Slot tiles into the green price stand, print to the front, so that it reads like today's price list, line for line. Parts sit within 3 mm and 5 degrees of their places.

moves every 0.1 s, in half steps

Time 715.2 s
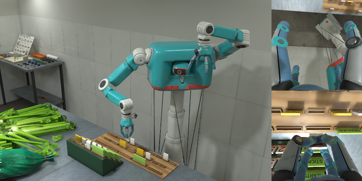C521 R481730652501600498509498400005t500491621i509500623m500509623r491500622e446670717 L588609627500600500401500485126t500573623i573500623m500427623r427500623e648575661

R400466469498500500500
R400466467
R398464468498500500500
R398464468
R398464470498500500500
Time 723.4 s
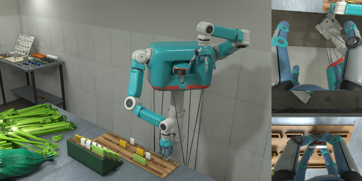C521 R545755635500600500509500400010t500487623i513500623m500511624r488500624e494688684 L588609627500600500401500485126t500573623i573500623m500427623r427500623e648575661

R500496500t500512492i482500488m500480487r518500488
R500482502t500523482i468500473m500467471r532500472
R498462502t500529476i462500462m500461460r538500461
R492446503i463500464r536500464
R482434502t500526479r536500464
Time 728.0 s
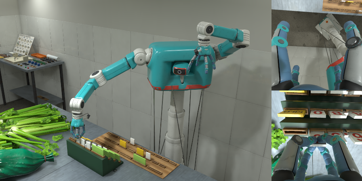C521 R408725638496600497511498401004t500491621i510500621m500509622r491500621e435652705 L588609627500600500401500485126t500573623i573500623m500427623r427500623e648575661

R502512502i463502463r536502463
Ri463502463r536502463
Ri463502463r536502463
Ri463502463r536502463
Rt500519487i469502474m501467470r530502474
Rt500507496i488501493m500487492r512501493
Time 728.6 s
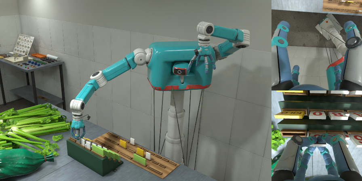C521 R408726638496600497511498401004t500491621i510500621m500509622r491500621e436653705 L588609626500600500401500485126t500573623i573500623m500427623r427500623e648575661

Rt500499500i501500500m500501500r499500500
Rt500498500i502500500m500502500r498500500
Ri502500500m500502500r498500500
Ri501500500
hold
hold
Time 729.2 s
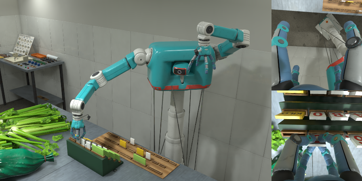C521 R408726638496600498511498401011t500488621i513500622m500512623r488500622e436653705 L588609627500600500401500485126t500573623i573500623m500427623r427500623e648575661

R498476500t500491500i510500500m500510499r491500500
R500452500t500484501i516500501m500516500r485500501
R506430501t500485501i512500501m500515500
R521428504t500494501i506500501m500507501r493500501
R553460504502502498500
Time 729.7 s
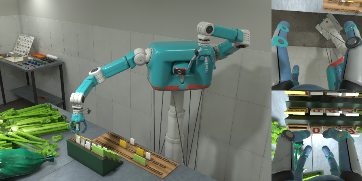C521 R410714638496600497511498401040t500473623i525500623m500526623r475500623e432647708 L588609627500600500401500485126t500573623i573500623m500427623r427500623e648575661

R585500506
R599524507
R602532508502500498500
R602534508
R603532506
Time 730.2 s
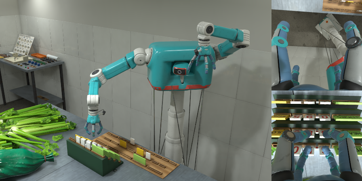C521 R435719640497600499510499400038t500474623i526500623m500526623r474500623e435653712 L588609627500600500401500485126t500573623i573500623m500427623r427500623e648575661

R603532506500500498500
R602534508
R602534508502502498500
R601532506
R601532506500500498500
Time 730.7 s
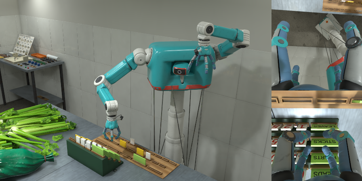C521 R463729641498600499509500400038t500474623i526500623m500526623r474500623e442664709 L588609627500600500401500485126t500573623i573500623m500427623r427500623e648575661

R602534508500500498500
R601532506502500498500
R601532506502500498500
R593530507
R581526507500502498500
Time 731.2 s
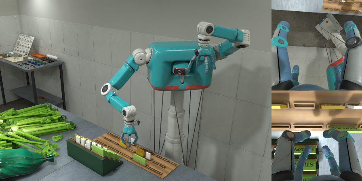C521 R490738643499600500509500400038t500474623i526500623m500526623r474500623e454676705 L588609626500600500401500485126t500573623i573500623m500427623r427500623e648575661

R565520505
R549514504
R527506503
hold
hold
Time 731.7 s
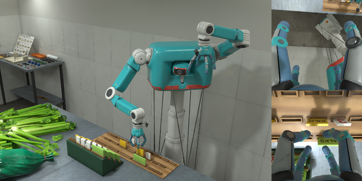C521 R501742643500600500508500400038t500474623i526500623m500526623r474500623e460680703 L588609627500600500401500485126t500573623i573500623m500427623r427500623e648575661

hold
R512524515t500504500i496500500m500495500r505500500
R523548528
R519552526500498500500t500504500i496500500m500495500r505500500
R510542513t500504500i496500500m500495500r505500500
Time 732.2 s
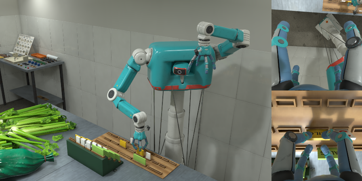C521 R504751647500600500509500400029t500479623i522500623m500521623r479500623e463683705 L588609627500600500401500485126t500573623i573500623m500427623r427500623e648575661

R503532506t500504500i496500500m500495500r505500500
R500522502t500504500i495500500m500495500r505500500
R500512502t500504500i495500500m500495500r505500500
Rt500504500i495500500m500495500r505500500
Rt500504500i495500500m500494500r506500500
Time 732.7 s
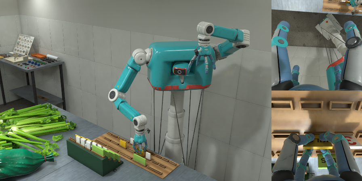C521 R504756648500600500510500400016t500485623i515500623m500514623r486500624e465684706 L588609627500600500401500485126t500573623i573500623m500427623r427500623e648575661

Rt500504500i495500500m500494500r506500500
Rt500504500i495500500m500494499r506500499
R500494500t500499500i497500500m500496499r501500499
R500480500t500511493i482500489m500482488r518500488
R496464500t500523484i468500474m500468474r533500473
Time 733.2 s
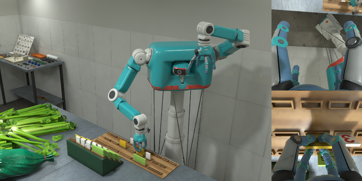C521 R504753648500600500509500400007t500488622i511500623m500509622r491500622e465684706 L588609627500600500401500485126t500573623i573500623m500427623r427500623e648575661

R478454503t500530476i461500460m500461460r539500461
R458448503t500528477
R432448502t500527478
R411450500498500498500
R401452501
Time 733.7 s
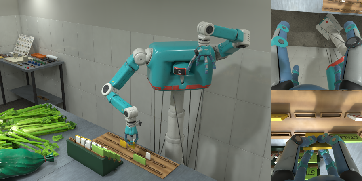C521 R488740648501600499509499400005t500490621i511500622m500508622r492500622e454676709 L588609627500600500401500485126t500573623i573500623m500427623r427500623e648575661

R400454502498500500500
R399456500
R401456499498498500500
R399456500
R400456502498500500500
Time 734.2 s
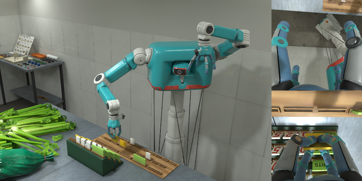C521 R461729648501600498510498401005t500490621i510500622m500509622r492500622e440661716 L588609627500600500401500485126t500573623i573500623m500427623r427500623e648575661

R400456502
R400456502498500500500
R399456500t500526479r537500463
R399456500e483464510
R400456502498500500500
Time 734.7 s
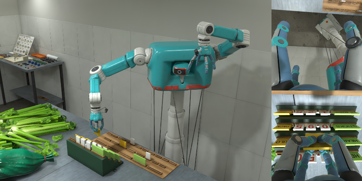C521 R434718648501600497510497401005t500490621i510500622m500509622r492500622e432648720 L588609627500600500401500485126t500573623i573500623m500427623r427500623e648575661

R400456502
R400458502
R399462500498500500500
R397476500
R401496501
